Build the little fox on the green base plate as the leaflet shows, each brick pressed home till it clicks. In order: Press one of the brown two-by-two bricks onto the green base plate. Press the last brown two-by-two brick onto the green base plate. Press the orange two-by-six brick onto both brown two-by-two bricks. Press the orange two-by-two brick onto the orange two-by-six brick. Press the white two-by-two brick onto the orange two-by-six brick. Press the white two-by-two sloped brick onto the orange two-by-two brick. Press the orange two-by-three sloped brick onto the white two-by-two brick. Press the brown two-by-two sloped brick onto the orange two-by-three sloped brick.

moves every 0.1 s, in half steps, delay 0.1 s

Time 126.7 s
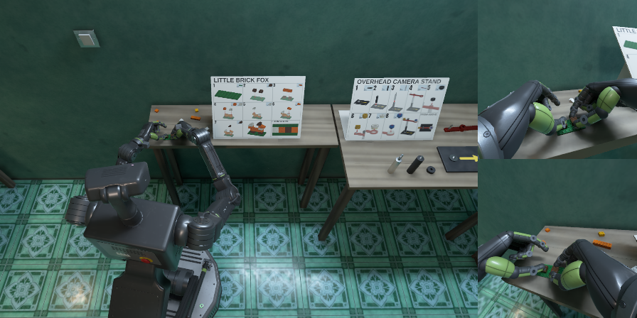C558 R423827497429571500497496600002t517535624i516561625m507544563r490543556l478542551e491833414 L412825500565563542511547412015t515474624i515431626m506457574r490460566l479461559e353855409

R506500499 Lt494508501
R497500500 L500502497
R497500500 Lt494509501
R503500500 L500504500500500500500
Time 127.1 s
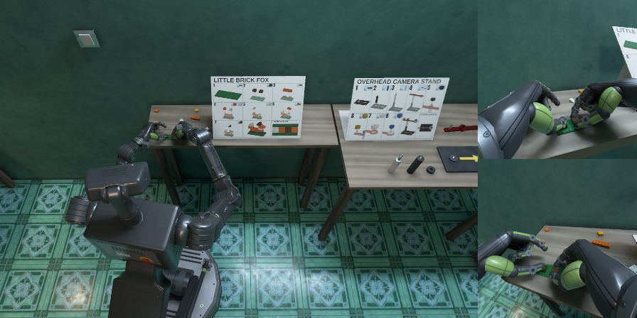C558 R423827497429571500497496600003t516535624i516561625m507544563r490543556l478542551e491833414 L412825500565563542511547412015t515473624i515431626m506457574r490460566l479461559e353855409

R503500500
R496500499 L500504497
R497500500 Lt494509500
R504500501
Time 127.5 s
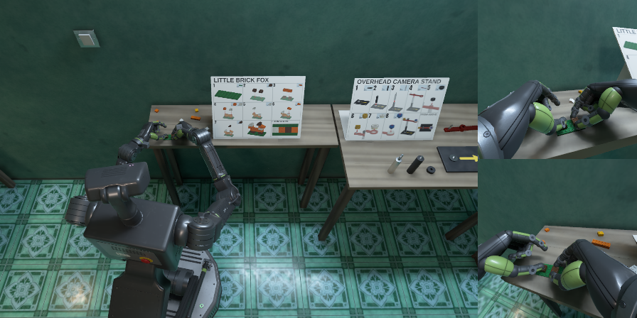C558 R423827497429571500497496600003t516535624i516561625m507544563r490543556l478542551e491833414 L412825500565563543512547413015t515474625i515431626m506457574r490460566l479461559e353856409

R502500501
R494500501 Lt495510501
R497500500
R504500501
